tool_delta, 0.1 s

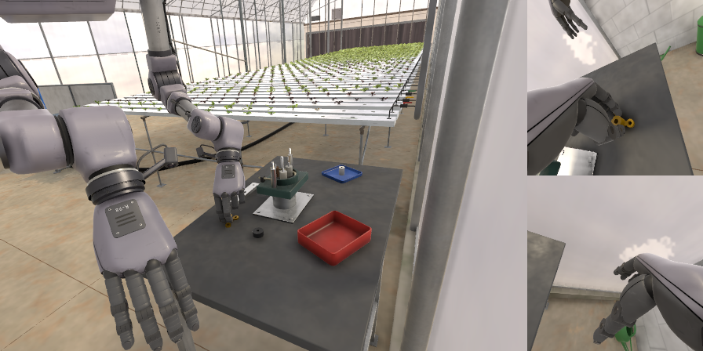R -148 279 269, 0 100 0, 56 0 -83, 96, tips 15 -12 123, 26 105 124, 5 106 125, -16 106 122, -40 102 103. L -130 391 634, 0 100 0, 0 0 100, 15, tips 15 -31 124, 22 -61 126, 5 -62 125, -12 -43 56, -28 -40 51. Camera 412, -3 41 91, 100 8 0

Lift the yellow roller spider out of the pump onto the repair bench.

R500500500 L500500500500500500501t500500500i500500499m500499500r500500500l500500500
